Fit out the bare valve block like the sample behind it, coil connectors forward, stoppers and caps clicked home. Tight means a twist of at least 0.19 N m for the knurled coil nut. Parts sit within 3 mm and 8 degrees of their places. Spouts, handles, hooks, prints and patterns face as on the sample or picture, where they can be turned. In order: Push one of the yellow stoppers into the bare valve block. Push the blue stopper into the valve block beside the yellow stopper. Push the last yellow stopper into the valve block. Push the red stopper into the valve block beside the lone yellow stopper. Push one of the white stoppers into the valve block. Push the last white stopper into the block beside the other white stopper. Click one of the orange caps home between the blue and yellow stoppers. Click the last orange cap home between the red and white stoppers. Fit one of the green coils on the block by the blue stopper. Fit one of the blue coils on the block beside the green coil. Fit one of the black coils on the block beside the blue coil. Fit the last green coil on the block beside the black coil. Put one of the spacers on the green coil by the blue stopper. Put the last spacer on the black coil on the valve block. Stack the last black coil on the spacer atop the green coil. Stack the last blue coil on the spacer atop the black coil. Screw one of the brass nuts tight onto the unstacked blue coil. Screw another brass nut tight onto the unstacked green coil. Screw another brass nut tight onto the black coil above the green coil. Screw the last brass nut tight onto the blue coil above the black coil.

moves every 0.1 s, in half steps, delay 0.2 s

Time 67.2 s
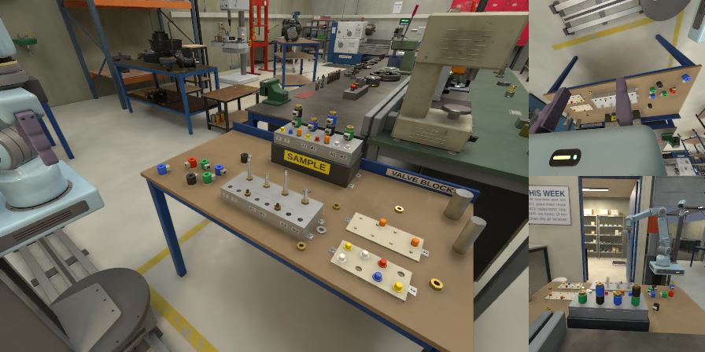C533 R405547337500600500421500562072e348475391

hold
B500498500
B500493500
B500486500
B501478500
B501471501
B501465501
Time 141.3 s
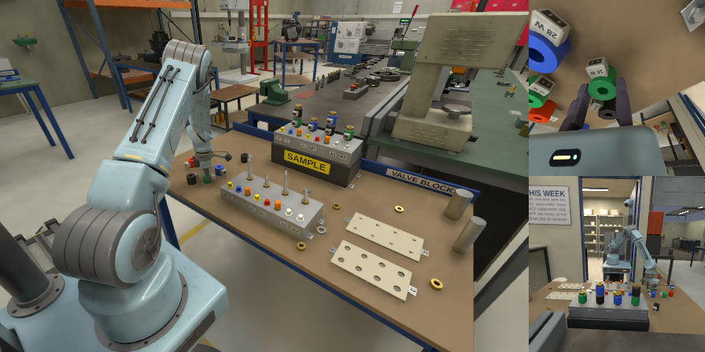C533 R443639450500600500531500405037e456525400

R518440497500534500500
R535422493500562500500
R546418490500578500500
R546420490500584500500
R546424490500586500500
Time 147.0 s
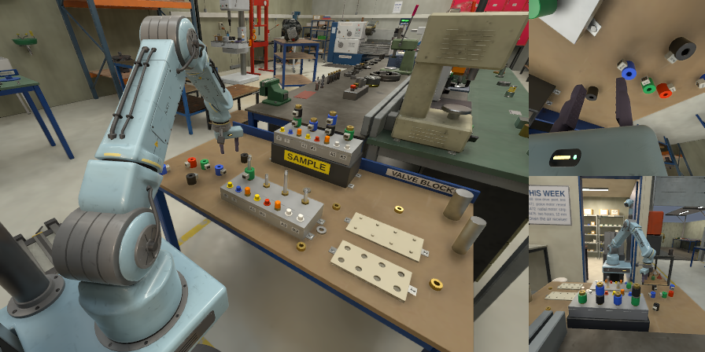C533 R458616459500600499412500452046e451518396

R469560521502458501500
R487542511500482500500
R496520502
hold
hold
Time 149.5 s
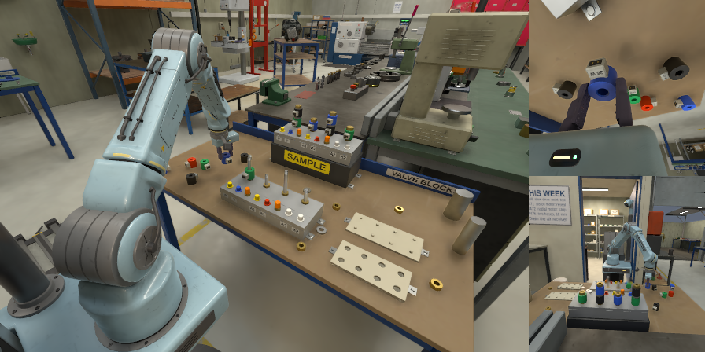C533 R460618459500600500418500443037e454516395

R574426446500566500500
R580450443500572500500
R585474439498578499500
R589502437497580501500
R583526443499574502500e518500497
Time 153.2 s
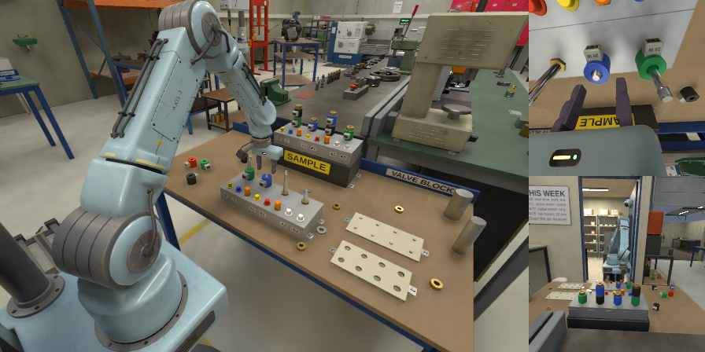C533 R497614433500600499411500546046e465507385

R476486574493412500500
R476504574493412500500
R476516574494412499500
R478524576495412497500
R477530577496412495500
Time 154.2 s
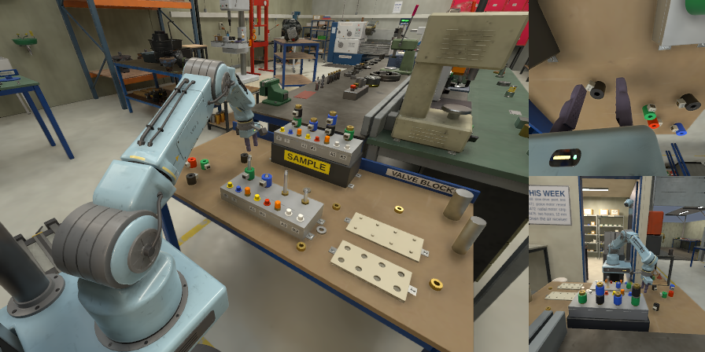C533 R485619476514599495467499406046e464538405

R481546570501424494500
R486544555501442494500
R491538530502466497500
R497524512501486498500
R500512504
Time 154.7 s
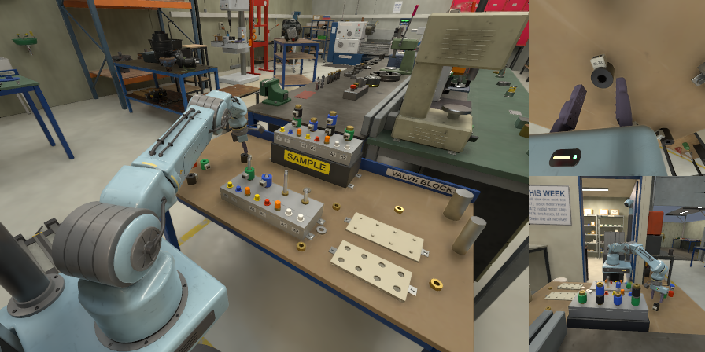C533 R480631492519598505526499404046e461559411

hold
R500500500502500501500
hold
hold
R500512500500498500500
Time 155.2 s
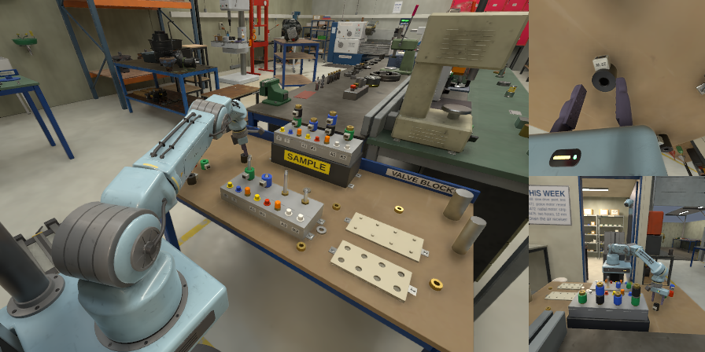C533 R480632492519598506528500404046e460561411

R499524502
R501530503
R501524503500500500460
R500516500500500500460
R499504502500500500460
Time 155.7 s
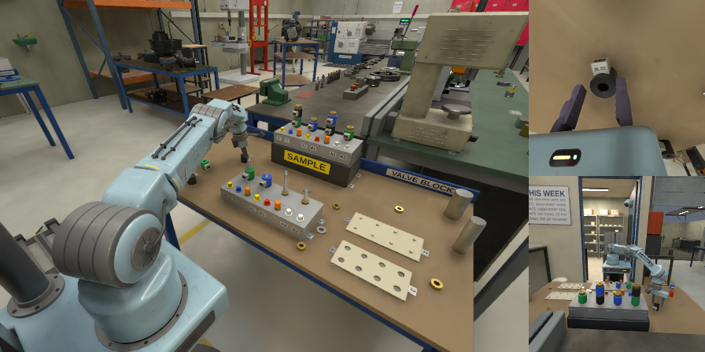C533 R480637493519598506529500404046e460566412

R498500499500500500462
hold
R500500500
R502498501
R501486498
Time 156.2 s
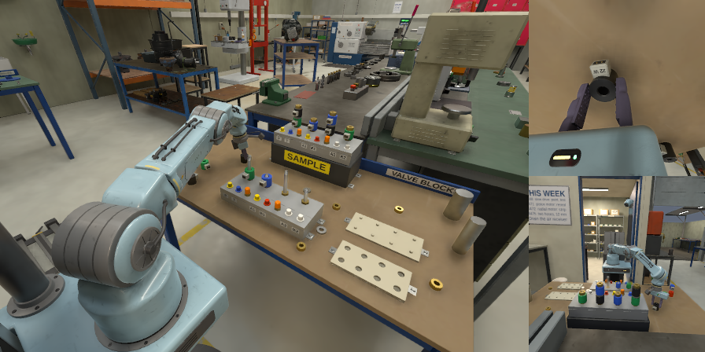C533 R480638493519598506529500404037e460566412

R504470493500506500500
R515448471500528500500
R527434444500552500500
R537426422500570500500
R542430411500580500500
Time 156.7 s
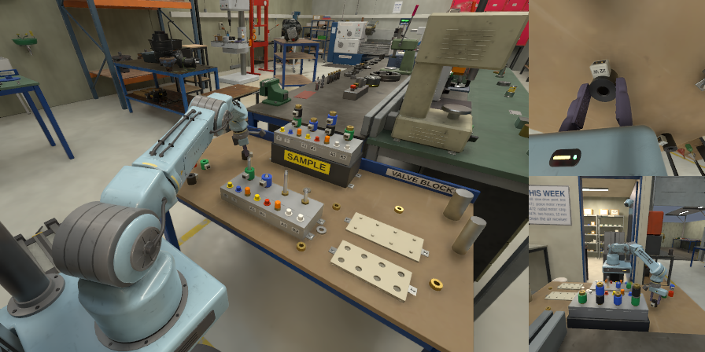C533 R483628486520598502509500400037e463552409

R543430405500588500500
R543430405499588502500
R543432405499586502500e506418455
R544434407497586501500e504426454
R542434406498588499500
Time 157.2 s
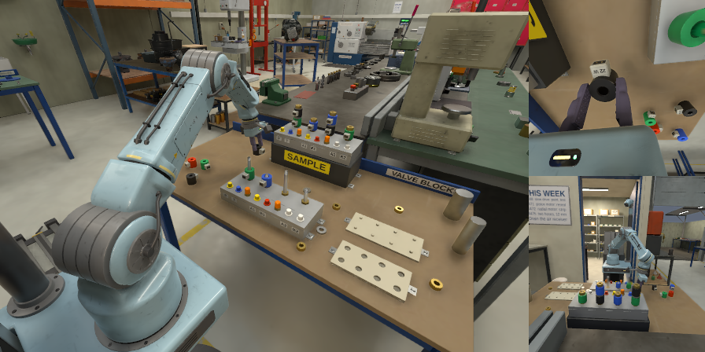C533 R494612464516598489442500418037e466529400

R542438406500588500500
R542446406499588502500
R543454409497586501500
R541468412498584499500
R539484416500580500500
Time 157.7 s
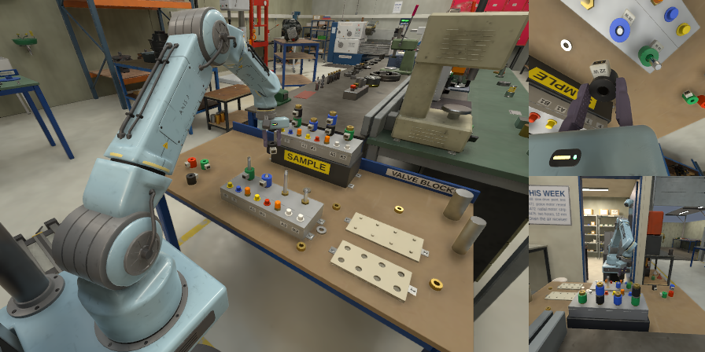C533 R505596438503598481401500487037e468510386

R535504425499572502500
R533520436499562502500
R519524460498540499500
R509522482498518499500
R502514497
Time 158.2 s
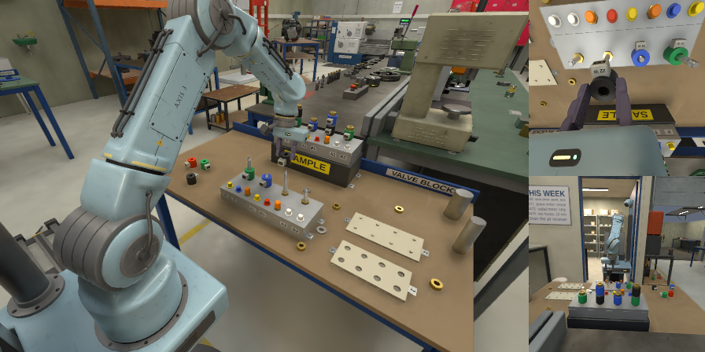C533 R514596418489598483415500553037e473502376

R501506498
hold
hold
R500508500500502500500
R501518498
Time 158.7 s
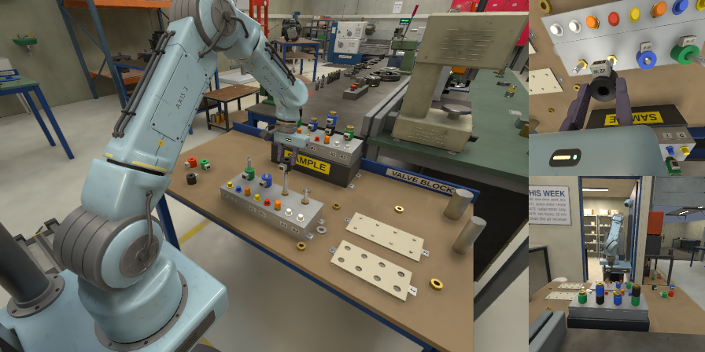C533 R514599417489598483416500554037e473503377

R501534498
R500548500
R501560503
R500564500
R500562500
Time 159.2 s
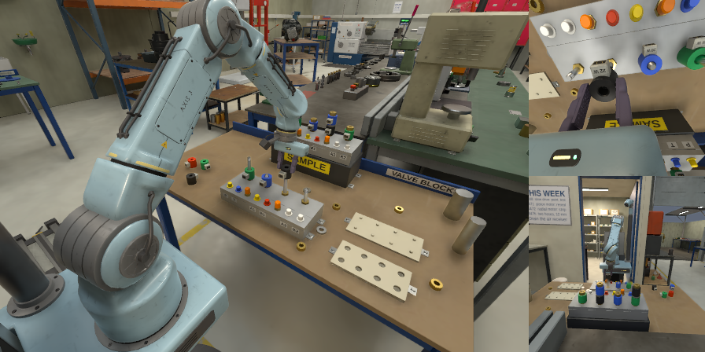C533 R515609417489598483416500555037e476508381

R500554500
R500540500
R500522500501500498500e498514511
R500508500e496506507
Re496502502
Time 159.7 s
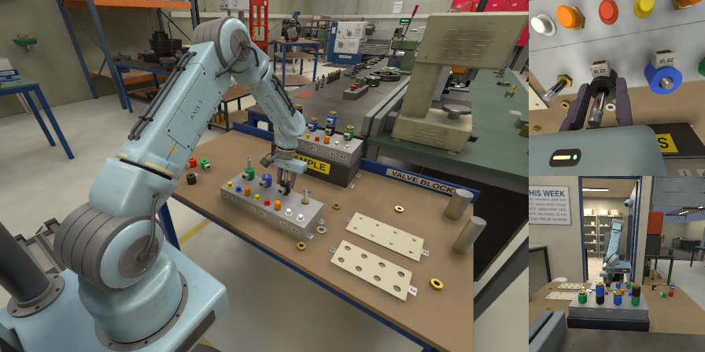C533 R515622417489598483416500555037e479514385

hold
hold
R500500500500500500510
R500500500500500500509
hold
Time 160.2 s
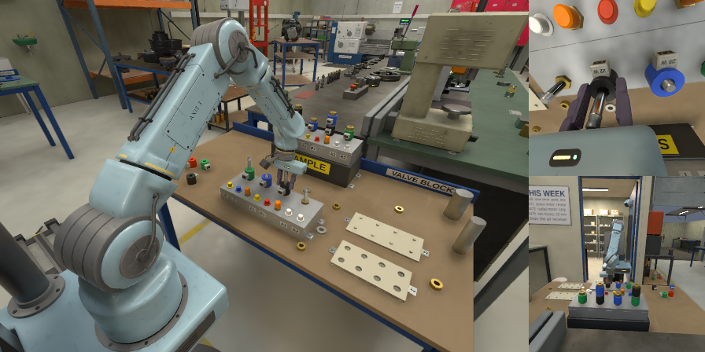C533 R515622417489598483416500555038e478515385

hold
R500498500
R497484501
R493464503
R491434507500498500500
R487410511500494500500
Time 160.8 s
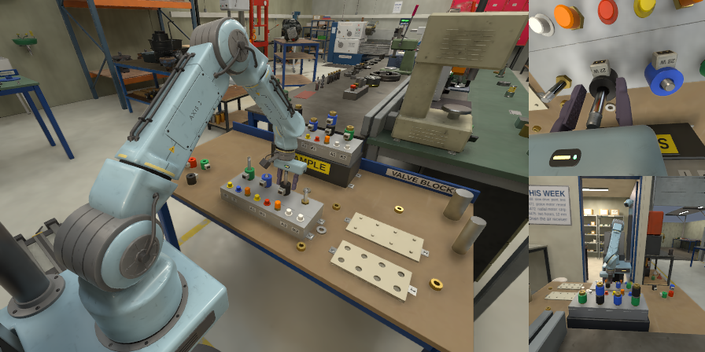C533 R514621417489598483416500555046e478514385

R468402523503486499500
R445410537504478498500
R424436553504468498500
R410460565505460499500
R402484570505458499500
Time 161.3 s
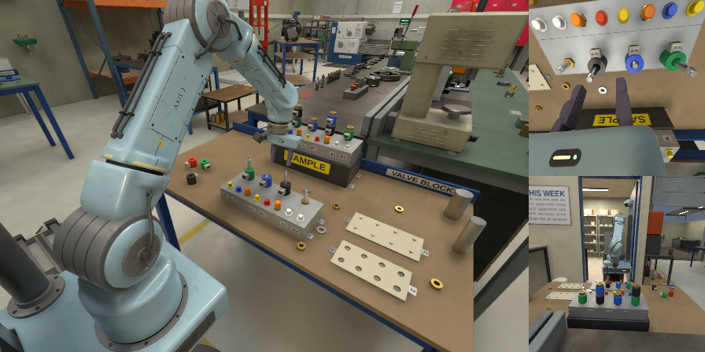C533 R505597424493599484410500544046e466501378

R401500572505458499500
R401514572507458500500
R402524570507458500500
R405534569507458500500
R405542569506460501500
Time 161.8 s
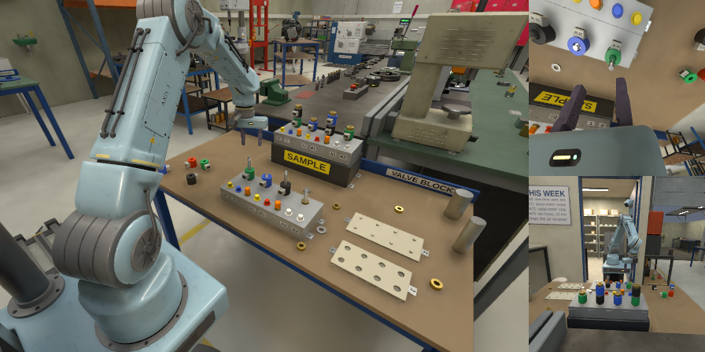C533 R481595441499599488400500509046e457503382

R407550566506462501500
R410558565506462501500e459552545
R411562563506464501500
R414566563508464502500
R417568560507464504500
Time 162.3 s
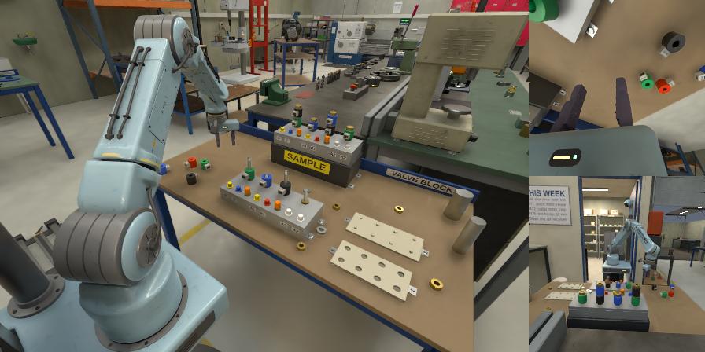C533 R454609461502600494405500468046e444517396

R422568556505466503500
R431564550505470503500
R443558541505476503500
R466548526503486502500
R486534512502494501500
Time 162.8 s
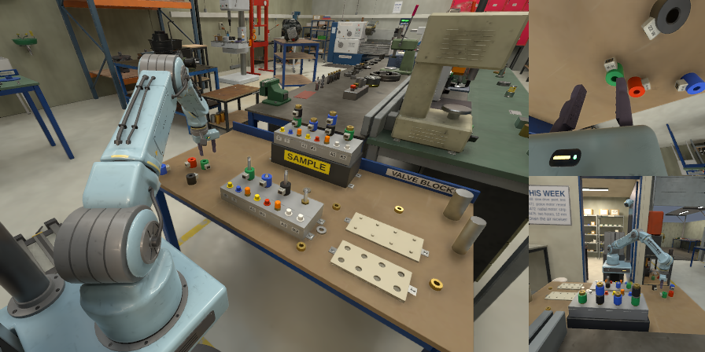C533 R434625475501600499418500442046e438533405

R497516505
hold
R500500500
hold
R501502498
